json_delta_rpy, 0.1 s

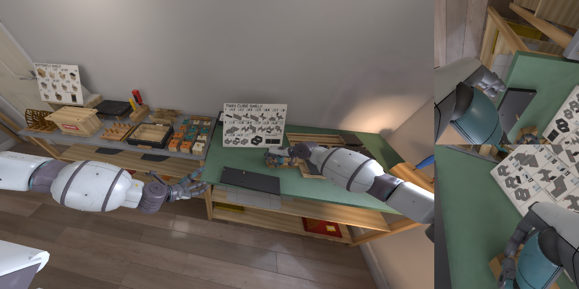R 744 -224 30, 3 4 -100, 71 70 5, 0, tips 24 46 132, 28 69 135, 9 54 85. L 498 145 144, 74 -67 0, 0 0 100, 119, tips 22 13 152, 30 -129 154, 5 -130 154. Base. Camera 132 14 754, 70 12 -71, 17 -99 0

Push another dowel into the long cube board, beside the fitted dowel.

{"right": {"thumb": {"thumb_x": 0.0, "thumb_y": -1.0, "thumb_z": 1.0}, "index": {"index_x": 0.0, "index_y": 1.0, "index_z": 1.0}, "middle": {"middle_x": 0.0, "middle_y": 0.0, "middle_z": -1.1}}}
